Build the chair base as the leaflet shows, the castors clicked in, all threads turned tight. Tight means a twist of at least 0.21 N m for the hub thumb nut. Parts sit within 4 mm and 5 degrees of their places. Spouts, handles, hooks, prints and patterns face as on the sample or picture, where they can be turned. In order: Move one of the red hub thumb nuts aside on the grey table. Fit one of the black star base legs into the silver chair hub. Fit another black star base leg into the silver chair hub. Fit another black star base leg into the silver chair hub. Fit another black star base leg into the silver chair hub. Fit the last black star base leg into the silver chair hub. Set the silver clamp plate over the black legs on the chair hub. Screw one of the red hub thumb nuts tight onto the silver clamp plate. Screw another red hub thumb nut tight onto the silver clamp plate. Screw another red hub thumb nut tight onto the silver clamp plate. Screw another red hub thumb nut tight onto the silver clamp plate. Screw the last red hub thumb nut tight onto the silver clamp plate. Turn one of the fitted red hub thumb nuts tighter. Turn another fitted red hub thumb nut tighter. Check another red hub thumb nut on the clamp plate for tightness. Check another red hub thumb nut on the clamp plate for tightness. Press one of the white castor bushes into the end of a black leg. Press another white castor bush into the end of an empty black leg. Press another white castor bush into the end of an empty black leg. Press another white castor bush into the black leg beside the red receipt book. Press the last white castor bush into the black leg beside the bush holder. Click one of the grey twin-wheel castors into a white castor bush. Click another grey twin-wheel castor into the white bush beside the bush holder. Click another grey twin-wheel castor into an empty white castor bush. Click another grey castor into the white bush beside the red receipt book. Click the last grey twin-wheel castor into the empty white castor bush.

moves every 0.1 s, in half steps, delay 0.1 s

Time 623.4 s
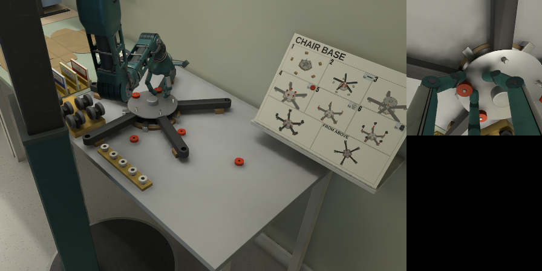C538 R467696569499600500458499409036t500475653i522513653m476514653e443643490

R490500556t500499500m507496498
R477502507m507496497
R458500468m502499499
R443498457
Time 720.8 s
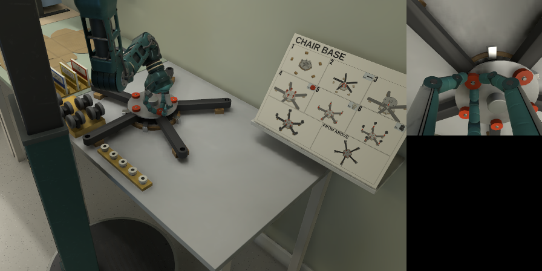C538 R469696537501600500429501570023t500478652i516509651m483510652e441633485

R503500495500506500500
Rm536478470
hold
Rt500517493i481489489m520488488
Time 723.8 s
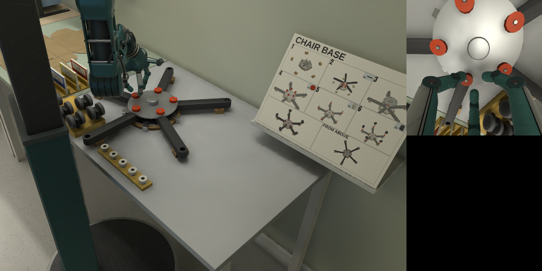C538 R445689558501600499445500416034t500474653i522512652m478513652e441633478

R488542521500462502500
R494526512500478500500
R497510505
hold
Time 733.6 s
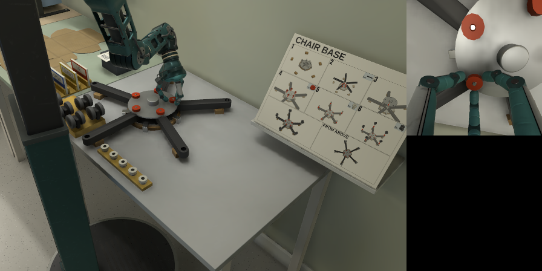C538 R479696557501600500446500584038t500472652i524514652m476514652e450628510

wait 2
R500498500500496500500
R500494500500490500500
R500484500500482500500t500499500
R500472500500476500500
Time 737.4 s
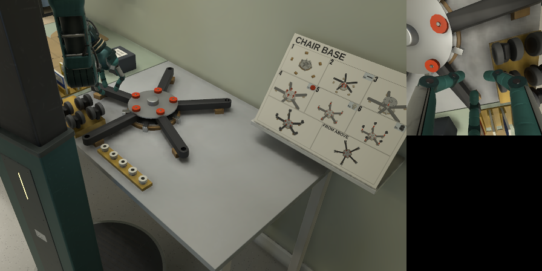C538 R418685554501600500400501496040t500471652i525514652m476514652e419633491

B510500528
R499498496 B504500508
R501498496 B503500488
B507500469
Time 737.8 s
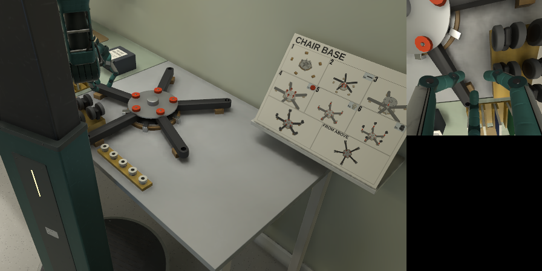C538 R411685559501600500401501487040t500471652i525514652m476514652e419633496

R504500501 B512500452
B515499440
B517499434
B518499433
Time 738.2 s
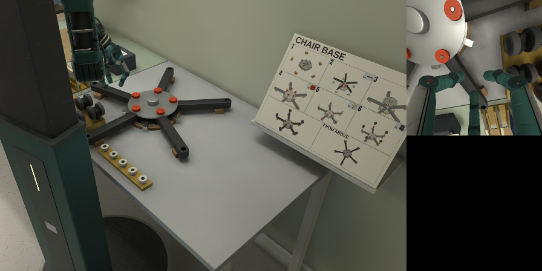C538 R425685562501600500400501499040t500471652i525514652m476514652e424633498

B516499437
R499498496 B514499445
B511500458
B507500475
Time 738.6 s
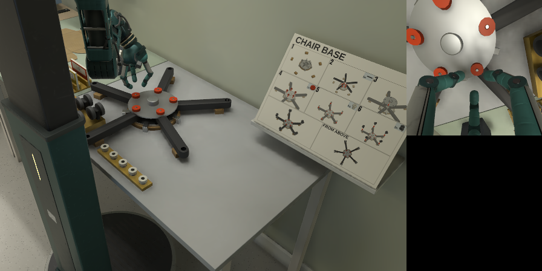C538 R446685565500600500402500518040t500471652i525514652m476514652e433633502

R498500500
hold
hold
hold
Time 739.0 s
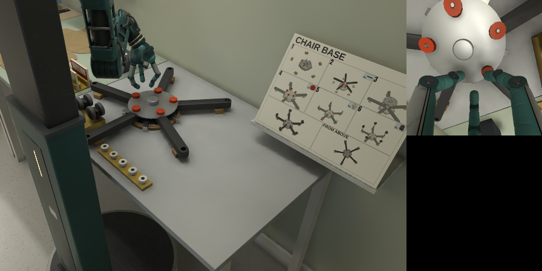C538 R451685565500600500403500522040t500471652i525514652m476514652e435633503

R500500500
hold
hold
hold
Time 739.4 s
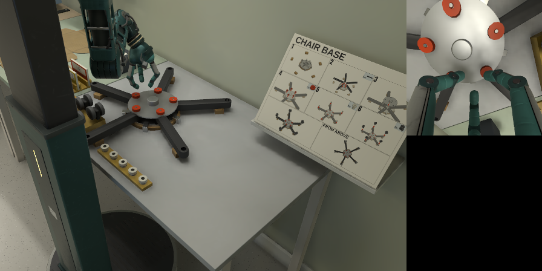C538 R450685564501600500402501522040t500471652i525514652m476514652e435633503

hold
R517500492500508500500
R539502483500516500500t500508498i490494497m509495497
R561506470500524500500t500501500i499499500m501500500
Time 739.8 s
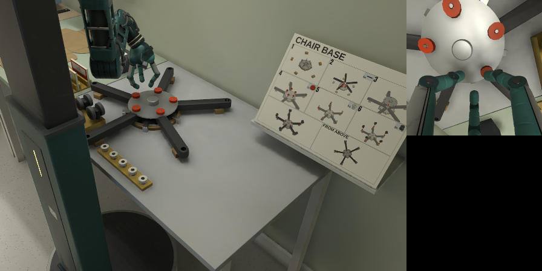C538 R451685564501600500403501524040t500471652i525514652m476514652e435633503

R575506461500532500500t500507498i491495497m509495497
R581506449500536500500t500498501i503502501m497502502
R581506441500538498500
R573508434500538498500
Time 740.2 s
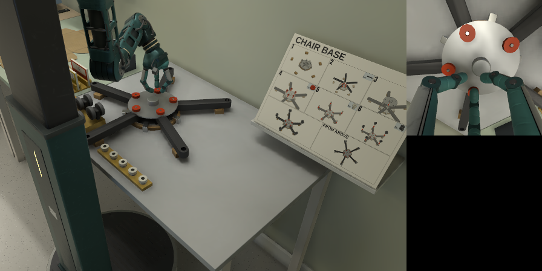C538 R466686556500600500410500545027t500477651i518511650m482511650e436633499

R568508429500538498500i502501501m498501501
R561508427500538498500
R557506424500538498500
R548506420500538498500
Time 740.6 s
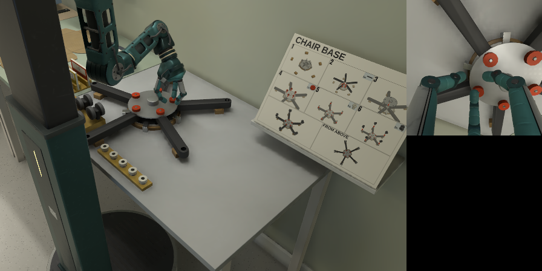C538 R481688541500600500426500568036t500474652i523513652m477513653e436633496

R541508417500538498500
R534508414498538498500
R525508412498538498500
R520506414500538498500
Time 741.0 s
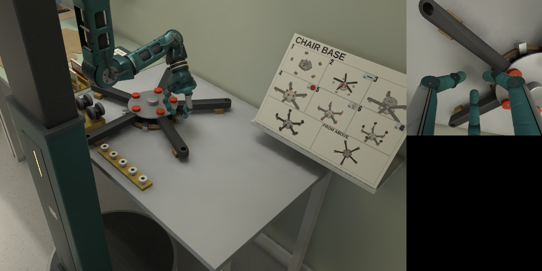C538 R490689523500600500448500586036t500474652i523513652m477513653e433633493

R513506413500538500500
R505508413498538500500
R497508415498538498500
R490508418498538498500
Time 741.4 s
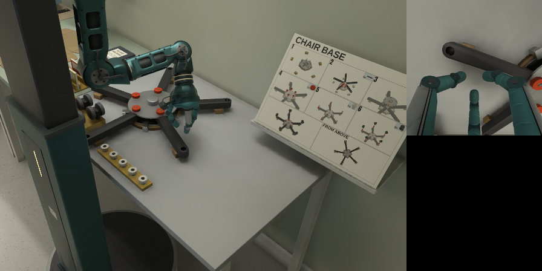C538 R493691505500600501475499597036t500474652i523513652m477513653e429633492

R484508420498538500500
R478508421498538500500
R473508424498538500500
R467506427500540500500
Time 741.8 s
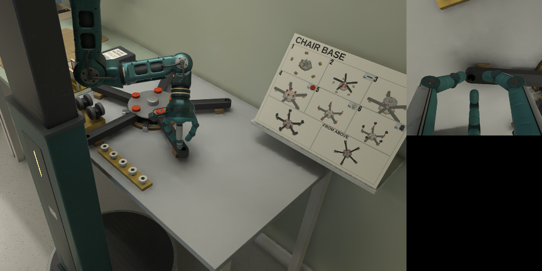C538 R490692487500600501503499600036t500474652i523513652m477513653e425633493

R462506431500538498500
R457508436498538500500
R452508441498538500500
R449508446498538500500
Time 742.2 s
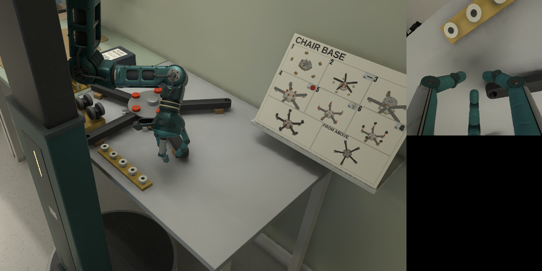C538 R482694472501600501531499595036t500474652i523513652m477513653e421632497

R446508451498538500500
R445508457498536500500
R447506463498534500500
R457506473498528502500
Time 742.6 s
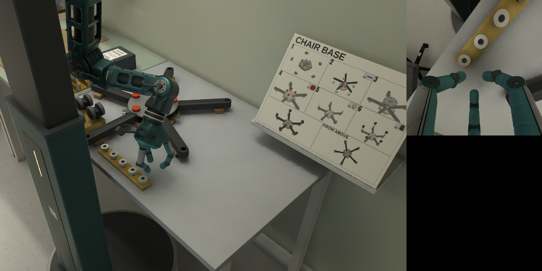C538 R470696462501600500556499583036t500474652i523513652m477513653e419632502

R467504483500520502500
R484502491500510500500
hold
R500500500498500500500
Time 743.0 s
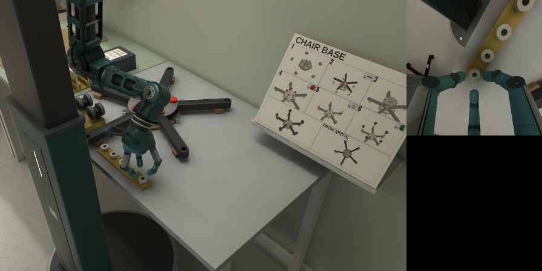C538 R463697458501600501568499573036t500474652i523513652m477513653e419631505

hold
hold
R502508502
R505516503
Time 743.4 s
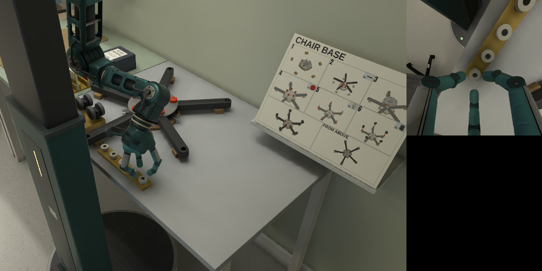C538 R463697457501600500568500573036t500474652i523513652m477513653e419631505

R505530503
R502538502
R500534500
R500524500
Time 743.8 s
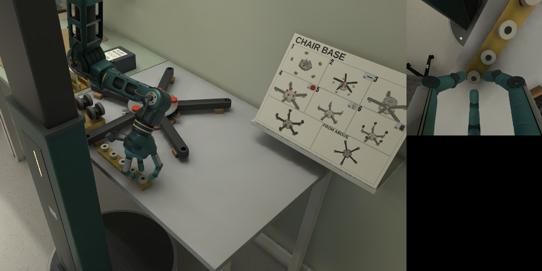C538 R464703458501600500568500573036t500474652i523513652m477513653e420632504

R500512500
R500504500
hold
hold
Rt500505500i496497500m505497500
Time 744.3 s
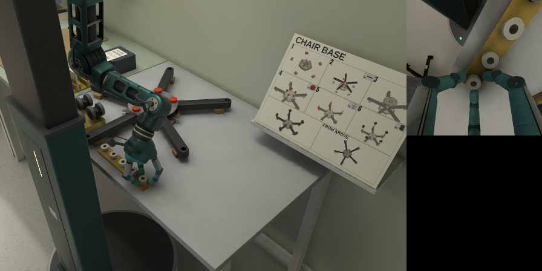C538 R464706458501600500568500573036t500474652i523513652m477513653e421632504

Rt500510500i491495500m510494500
Ri493496500m508496500
Rt500505498i493496497m507496496
Rt500510495i485492492m515491491
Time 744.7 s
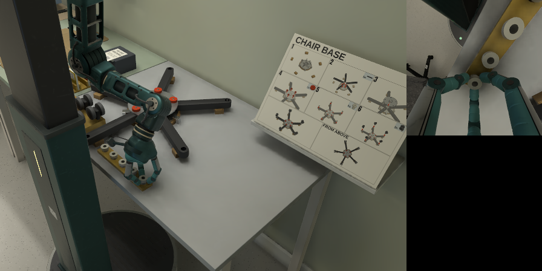C538 R464706458501600500568500573023t500481653i517510653m483510653e421632504

Rt500517490i477487485m523487485
hold
hold
R500486500
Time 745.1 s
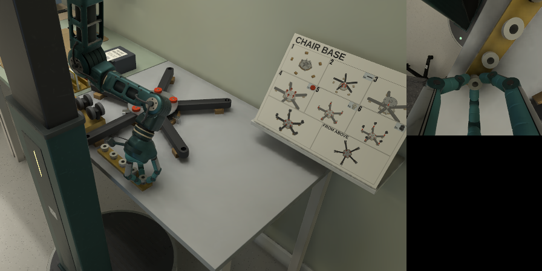C538 R464706458501600500568500573020t500483651i517510652m485509652e421632504

R500470500t500515492
R500454500500500502500
R500442502
R508426508500494500500
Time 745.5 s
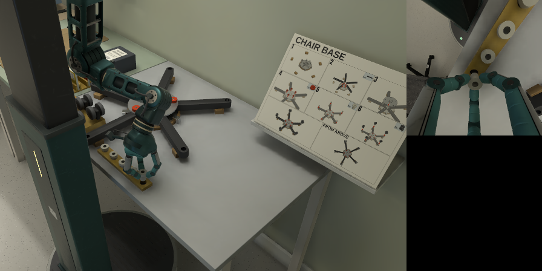C538 R464698458500600500568500573019t500483651i517510652m485509652e420632504

R516418517500486500500
R529434530502476500500
R540460542502466500500
R545484547500462500500
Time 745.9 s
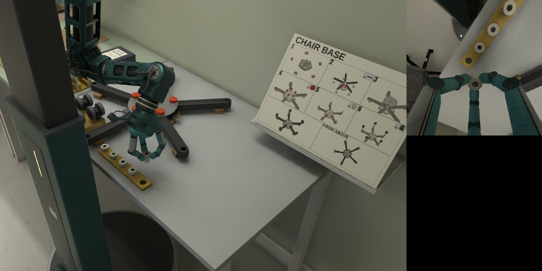C538 R468684463501600500558500581019t500483651i517510652m485509652e418631503

R546496549500460500500
R548500551502460500500
R549500553502462500500
R551500554502462498500i477487485
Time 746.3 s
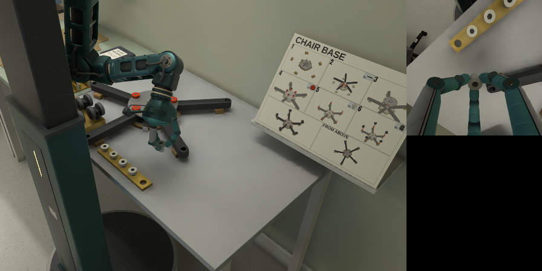C538 R478683473500600500532500595019t500483651i517510652m485509652e418632498

R553500556502462498500
R554500558502464500500
R554502558500468500500
R540512542500476500500
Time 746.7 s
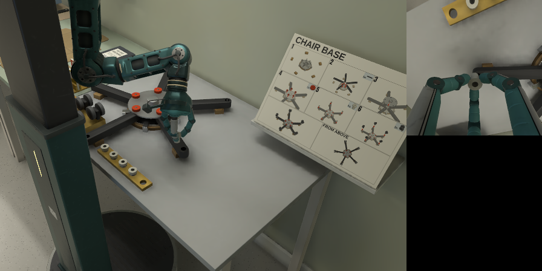C538 R490683485500600500506500600019t500483651i516509652m485509652e424633494

R524520523502486498500
R508516508
hold
hold
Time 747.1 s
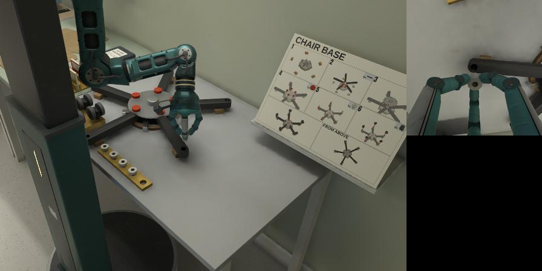C538 R494686490501600500497500600019t500483651i516509652m485509652e429633494

hold
hold
R499502496502500502500
R497508495505500503500
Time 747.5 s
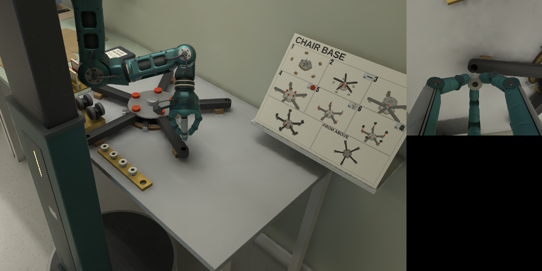C538 R494686490501600501497499600019t500483651i516509652m485509652e428633494

R496522493505500505500
R497536495505500503500m521489487
R499534496
R500528498
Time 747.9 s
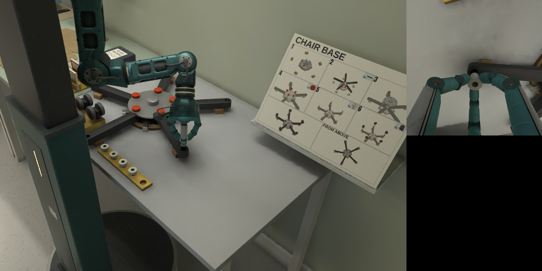C538 R493691489499600504497496600019t500483651i516509652m485509652e428633494

R500520500
R500514500m522489487
R500510500m522489487
R498508500500500502500m522489487
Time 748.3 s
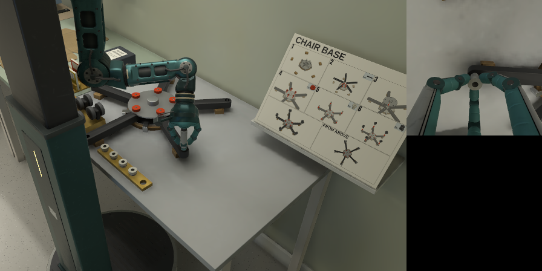C538 R493695489499600504497496600019t500483651i516509651m485509652e428633494

Rt500515493m522489487
Rm522489487
Rm522489487
Rm522489487
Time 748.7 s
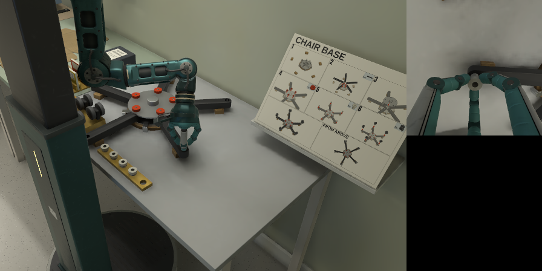C538 R493695489499600504497495600019t500483651i516509651m485509651e429633494

Rt500511495i482490490m517492491
R498504502t500504498i494496497m506497497
R499502504t500499500i501500500m499500500
Rt500499500
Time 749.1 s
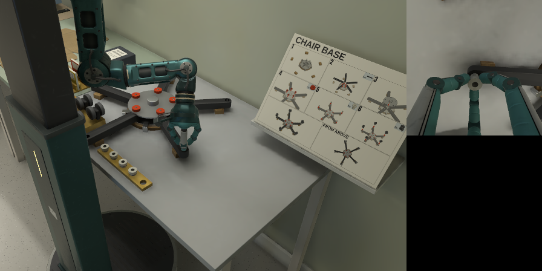C538 R493695489499600504497496600021t500482651i517510652m484509652e429633494

R498502502t500499500i501501500m499501500
Rt500498500i502501500m498501500
R498498502t500498500i502501500m498501500
R498490502495500497500m498501500
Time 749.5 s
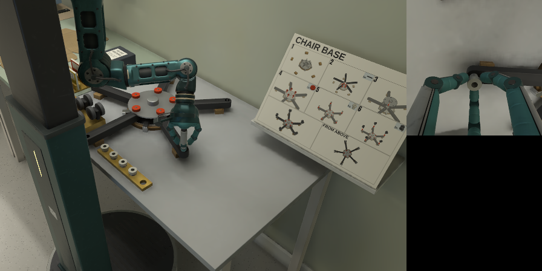C538 R493695489498600504497495600026t500479652i519511652m482510652e429633494

R500482500491500496500t500499499
R500480500493500497500
R500482500m499501500
R500490500t500499501i501501500m498501500
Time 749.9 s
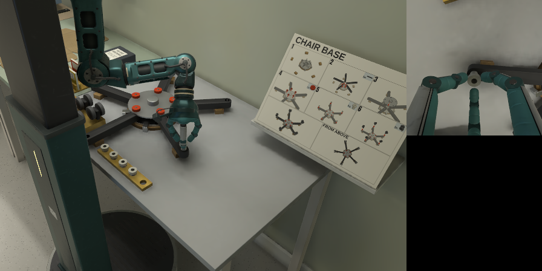C538 R493692489500600500497500600029t500477651i520511652m480511652e428633494

R500496500t500498501
R500498500t500498501i502501500
hold
Rt500499501
hold
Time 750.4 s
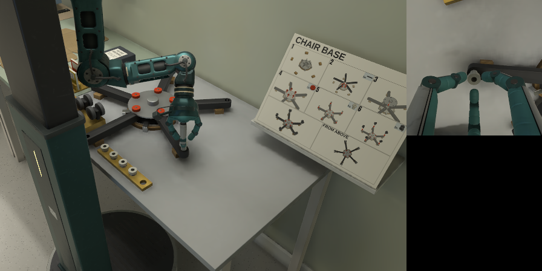C538 R493691489500600500497500600033t500475652i522513652m479512652e428633494

Rt500502500i499499500m501499500
R502500500t500505500i497498501m503498501
R502500502t500505500
Rt500505500i496498500m504498500
Rt500505500i495497500m505497500
Rt500505500i495497500m505497500
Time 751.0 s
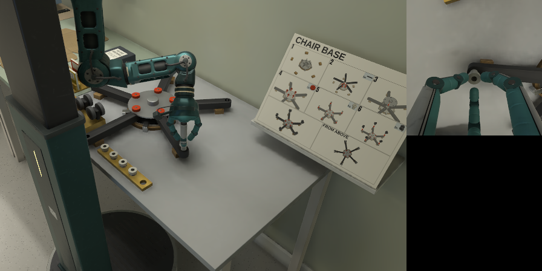C538 R493691489500600500497500600025t500480652i519511653m482511653e428633494

Rt500505500i495497500m505497500
Rt500505500i495497500m505497500
Rt500505500i495497500m505497500
Rt500501500i498499499m502499499
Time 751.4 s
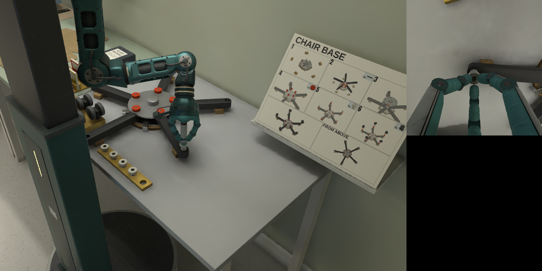C538 R493691489500600500497500600012t500487652i513508653m487507653e428633494

Rt500506497i491495495m509495495
Rt500501500i498499500m502499500
Rt500506497i492495496m508495496
R500506500t500507497i491495495m509495495
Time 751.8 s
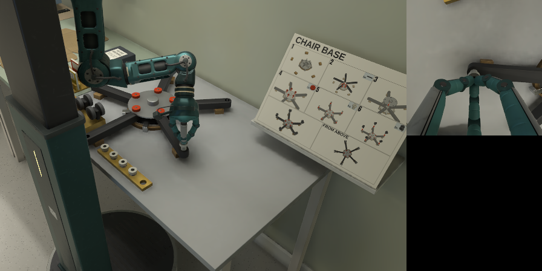C538 R493691489500600500497500600001t500491651i508504651m493504651e428633494

R500514500t500513493i484491489m516490489
R498518500500500502500t500498502i502501502m498501502
R496522501t500497501i501501501m499501501
R496528501t500502499i495497498m505497498
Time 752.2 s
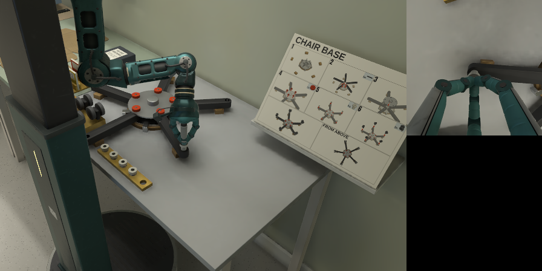C538 R493692489500600500497500600000t500493651i506504651m494504651e428633494

R496534501t500505498i493496496m507496496
R496538501i492496496m508495496
R494538501501500504500t500506498i492495496m509495496
R494532501t500506497i491495495m510494495
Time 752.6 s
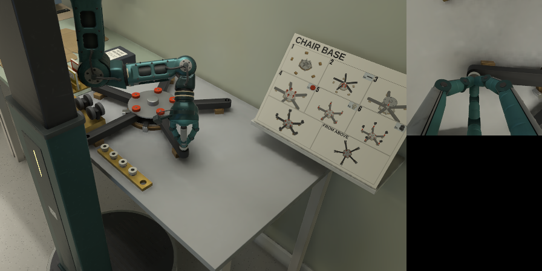C538 R493695489500600500497500600000t500493650i506504650m494504650e429633494

R494528501t500507497i490494494m511494494
Rt500508496i488493493m512493493
Rm513493492
Rt500509496i487492492m514492492
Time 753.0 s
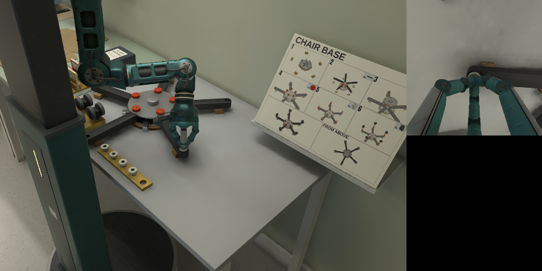C538 R493696489500600500497500600000t500493650i506504650m494503650e429633494

Rt500510495i486492491m514492491
Rt500511494i485491490m515491490
Ri484491489m516491489
R494524501t500511494
R496518501t500504497i491495494m509495494
R498512500500500502500t500491501i506503500m494503500
R500502500t500482503i516509503m484509503
R500490500500500500500t500482503i516509503m483510503
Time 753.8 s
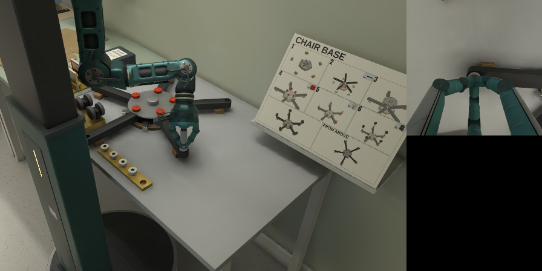C538 R493696489500600500497500600001t500490649i508504649m493504649e429633494

R498476498t500483503i514508503m486508503
R488470494500502500500t500494501
R463474480500512500500t500499500i502501500m498501500
R436482463500522500500
